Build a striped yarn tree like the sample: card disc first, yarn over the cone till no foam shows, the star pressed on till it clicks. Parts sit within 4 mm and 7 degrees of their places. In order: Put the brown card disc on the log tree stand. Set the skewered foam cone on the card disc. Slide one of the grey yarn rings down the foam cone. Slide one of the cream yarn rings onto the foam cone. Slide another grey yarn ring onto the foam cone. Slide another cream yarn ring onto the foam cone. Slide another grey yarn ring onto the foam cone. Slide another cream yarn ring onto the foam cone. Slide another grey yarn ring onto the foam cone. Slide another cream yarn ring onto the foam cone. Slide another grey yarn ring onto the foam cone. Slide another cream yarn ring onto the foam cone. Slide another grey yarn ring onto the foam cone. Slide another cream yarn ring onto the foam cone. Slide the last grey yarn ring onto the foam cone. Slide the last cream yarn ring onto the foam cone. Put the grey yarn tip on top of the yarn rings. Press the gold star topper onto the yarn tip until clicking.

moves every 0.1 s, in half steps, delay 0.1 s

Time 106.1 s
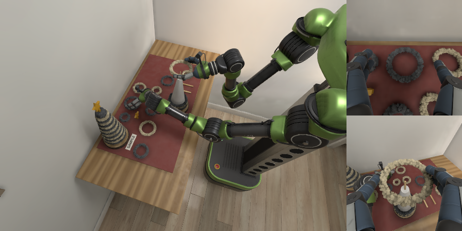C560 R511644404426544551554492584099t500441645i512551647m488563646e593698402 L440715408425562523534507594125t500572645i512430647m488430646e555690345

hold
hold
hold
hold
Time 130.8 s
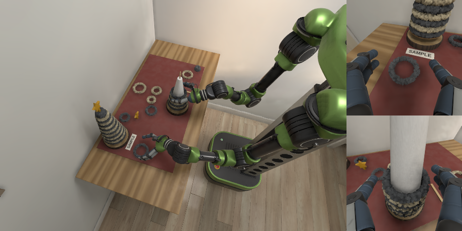C560 R510693404426543551553491584116t500434645i512564647m488568646e628716416 L462715329410544498503510599104t500561646i512440647m488440647e594716317

R504494499
R511472494
R516442490498498498500
R505404497495498495500
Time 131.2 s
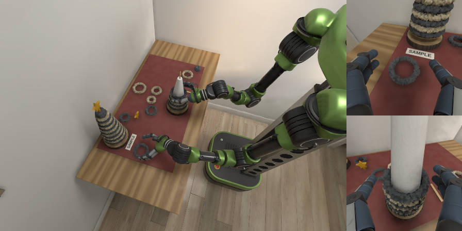C560 R511690404426543551553491585115t500433645i512565647m488565646e626716415 L462715329410544498503510599104t500561646i512440647m488440647e594716317

R489378506494496491500
R466364524491494488500
R448364536491492486500t500503500i500497500m500497500
R431370550491490486500t500504501i500497501m500496501
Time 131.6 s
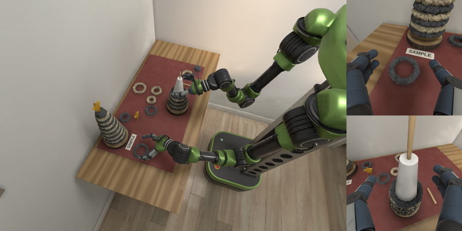C560 R507671405427549547550492586114t500434645i512565647m488564646e609709411 L462715329410544498503510599104t500561646i512440647m488440647e594716316

R418384558491490486500t500503500i500498500m500498500
R402408568493488487500t500501500
R392438576494488489500
R384480580496486493500
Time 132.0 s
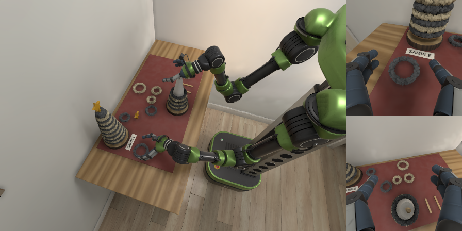C560 R493656414428557541544491589109t500437646i512563647m488562646e587696414 L462715329410544498503510599104t500561646i512440647m488440647e594716316

R384520580497488497500
R393558574500488502500
R402588566501490506500
R414608557502492508500
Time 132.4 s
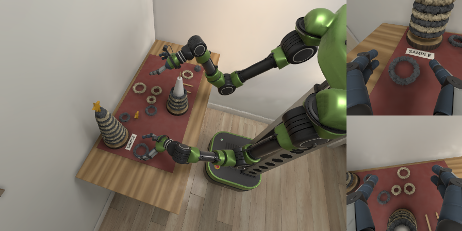C560 R475661425427558536538491592109t500437646i512563647m488562646e581691423 L462715329410544498503510599104t500561646i512440647m488440647e594716316

R421622550504494509500
R430632544504494511500
R435640539504496511500
R438642536505496513500
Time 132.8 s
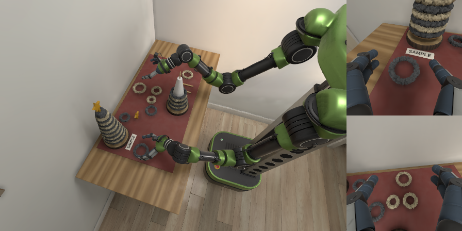C560 R462680432423554535536491593109t500437646i512563647m488562646e585695426 L462715329410544498503510599104t500561646i512440647m488440647e594716316

R441644531505496513500
R443644529507496513500
R446640526507496513500
R454626522506498511500
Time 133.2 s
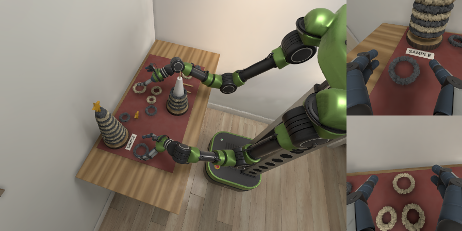C560 R452701437419548534534491593109t500437646i512563647m488562646e587696428 L462715329410544498503510599104t500561646i512440647m488440647e594716316

R463606518504498509500
R478570511
R489538506
hold
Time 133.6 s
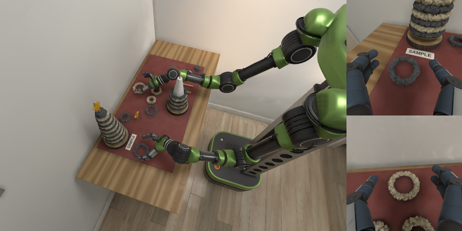C560 R447715439417544534534491594109t500437646i512563647m488562646e586695429 L462715329410544498503510599104t500561646i512440647m488440647e594716316

hold
hold
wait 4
R503498497
hold
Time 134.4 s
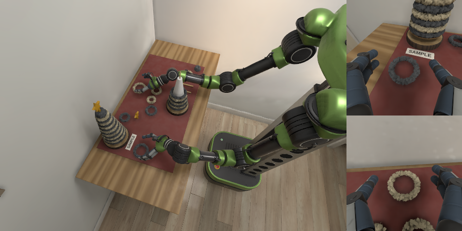C560 R447715439417544534534491594109t500437646i512563647m488562646e586695429 L462715329410544498503510599104t500561646i512440647m488440647e594716316

hold
hold
hold
R497518503
R491540506
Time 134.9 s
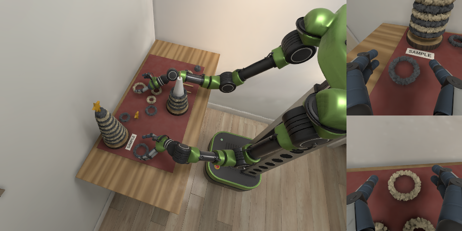C560 R447716439417544534534491594109t500437646i512563647m488562646e586695429 L462715329410544498503510599104t500561646i512440647m488440647e594716316

R485556507
R485558507
R489550506
R493538506t500504500i500496500m500495500
